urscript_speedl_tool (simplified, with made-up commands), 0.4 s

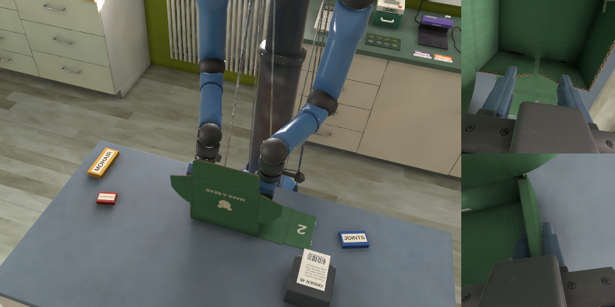R -65 1101 881, -15 87 -48, -95 0 31, 14. L 149 1046 832, -1 100 -1, 30 1 95, 57. Base. Camera 1133, 3 71 71, 100 -4 0

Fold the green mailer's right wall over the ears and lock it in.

right: speedl(in_tool([-0.018, -0.001, 0.028, 0.00, 0.00, 0.00]), a=5)
right: rq_move(220)
left: speedl(in_tool([0.000, 0.000, 0.000, 0.00, 0.00, 0.00]), a=5)
left: rq_move(93)
set_base([0.000, 0.000, 0.000])
